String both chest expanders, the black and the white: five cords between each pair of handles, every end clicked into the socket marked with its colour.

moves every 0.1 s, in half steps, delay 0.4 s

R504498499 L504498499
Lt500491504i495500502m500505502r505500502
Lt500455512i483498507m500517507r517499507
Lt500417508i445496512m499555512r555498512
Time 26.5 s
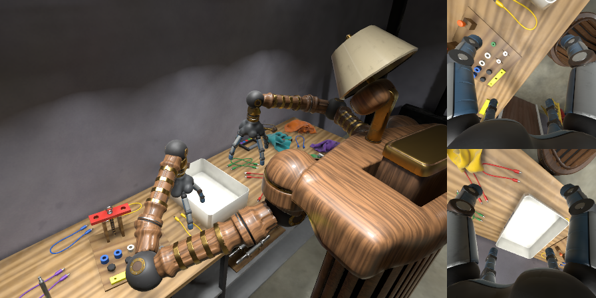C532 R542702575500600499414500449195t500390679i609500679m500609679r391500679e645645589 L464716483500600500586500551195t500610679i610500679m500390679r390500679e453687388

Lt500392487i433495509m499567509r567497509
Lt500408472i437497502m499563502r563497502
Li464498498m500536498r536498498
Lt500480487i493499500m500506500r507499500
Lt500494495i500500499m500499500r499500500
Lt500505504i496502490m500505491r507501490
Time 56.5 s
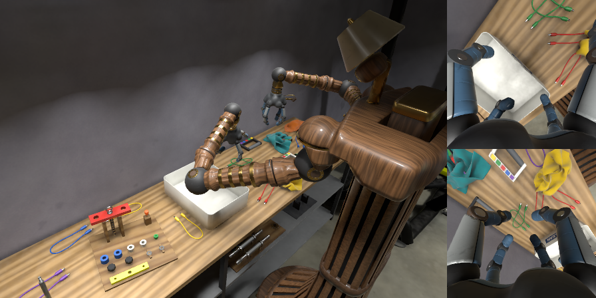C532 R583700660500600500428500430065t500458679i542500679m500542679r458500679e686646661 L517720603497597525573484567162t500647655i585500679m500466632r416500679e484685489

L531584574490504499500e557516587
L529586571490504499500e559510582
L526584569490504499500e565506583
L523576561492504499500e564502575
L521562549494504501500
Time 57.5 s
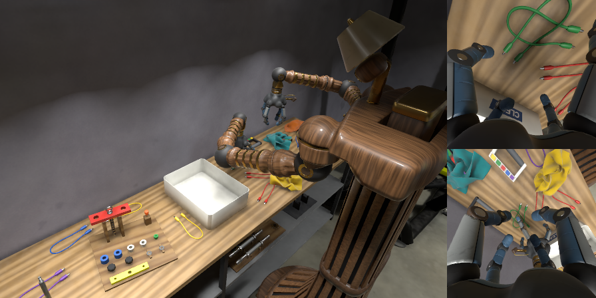C532 R583700660500600499428500430065t500458679i542500679m500542679r458500679e686646661 L533763643500600500578500563162t500647655i585500679m500466632r416500679e513687539

hold
hold
hold
hold
hold
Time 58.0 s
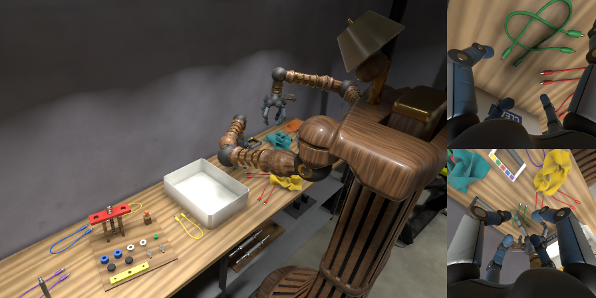C532 R583700660500600499428500430065t500458679i542500679m500542679r458500679e686646661 L533765645500600500578500562162t500647655i585500679m500466632r416500679e516688542

hold
hold
R499496496 L497498496
hold
R499498496
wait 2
R504490501e498488500 L503498495500508500500
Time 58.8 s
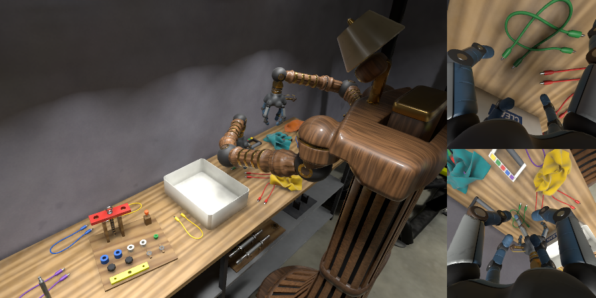C532 R583700660500600499428500430065t500458679i542500679m500542679r458500679e686646661 L533765645500600500578500562162t500647655i585500679m500466632r416500679e516688541

R511480506e506468501 L506498497500522500500
R520464515e518450497 L512498500500540500500
R530448522e519452495 L516498502500556500500
R537432533e527464494 L521498505500566500500
R542424538e529446490 L521498505500570500500
R539430535e526426486 L521496505500572500500
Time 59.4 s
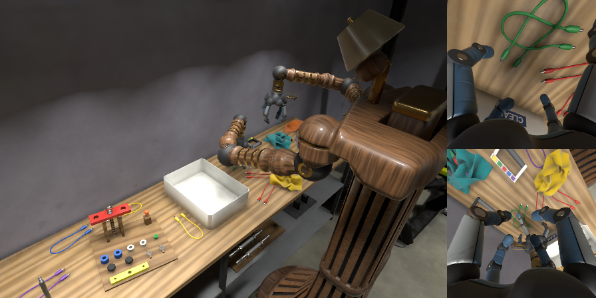C532 R584697662500600500428500430065t500458679i542500679m500542679r458500679e687642661 L534765645500600500585500552162t500647655i585500679m500466632r416500679e516687542

R532444526e519450489 L520500501500574500500
R521458517e505476495 L519496503500572500500
R514474510e500490498 L521498505500572500500
Re494500501 L521498505500572500500
R502496498 L521498503500572500500
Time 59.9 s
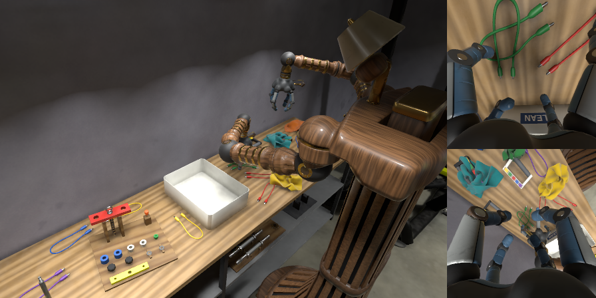C532 R595679672500600500428500430065t500458679i542500679m500542679r458500679e697626658 L540766647500600500599500488162t500647655i585500679m500466632r416500679e517684545

R499498496 L521496503500572498500
L521496505500572498500e515484518
L521498505500572500500
L521498503500572500500
L521498503500572500500
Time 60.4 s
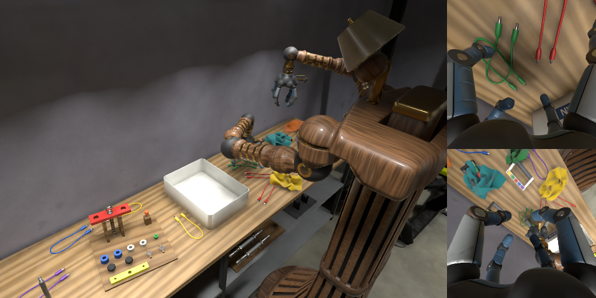C532 R597675674500600499428499430065t500458679i542500679m500542679r458500679e699622657 L545766649500600500567500426162t500647655i585500679m500466632r416500679e519681548

L521498505500574500500e519488517
L523498505500574500500e519486517
L521496503500572500500e519490517
L520498501500572500500e518494515
L521498505500572500500e520494515
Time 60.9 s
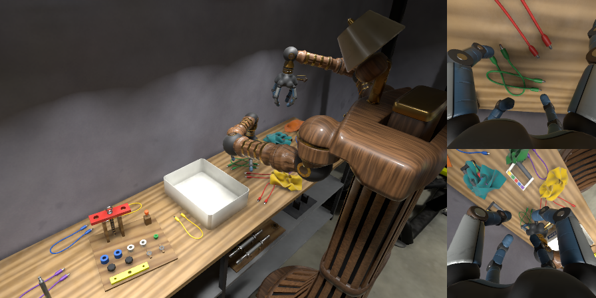C532 R597675674500600499428500430065t500458679i542500679m500542679r458500679e699622657 L552766651500600499495499400162t500647655i585500679m500466632r416500679e522677552

L521498505500572500500e521494517
L521498503500572500500e521494517
L521498503500572500500e520494515
L523498503500572500500e522498515
L521498503500572500500e522496515
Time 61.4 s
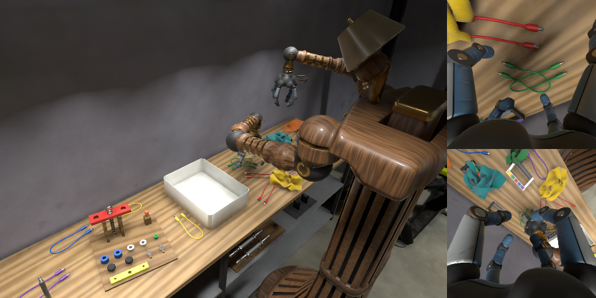C532 R597675674500600499428500430065t500458679i542500679m500542679r458500679e699622657 L557766653499600500436499423162t500647655i585500679m500466632r416500679e525675555

L521498503500572500500e523494517
L521498503500568500500e520496511
L519498503500560498500e520498511
L510496502500544500500
L506496499502528500500
